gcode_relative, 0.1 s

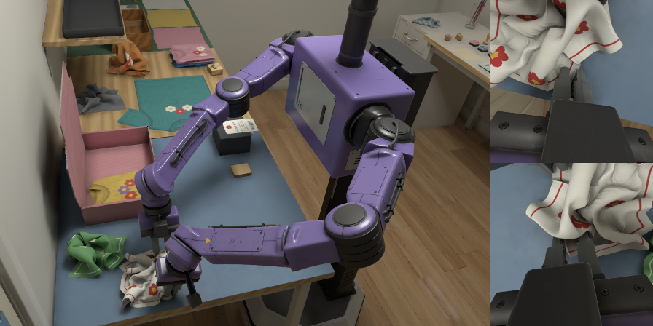R 570 157 27, 1 27 -96, 100 -2 0, 19. L 568 257 17, 18 -20 -96, -98 2 -19, 8. Base. Camera 632 825 896, -28 -71 -64, -95 31 7

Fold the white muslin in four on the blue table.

T2 G91 G1 X0.0 Y0.0 Z0.0 A0.0 B0.0 C0.0 S8.3
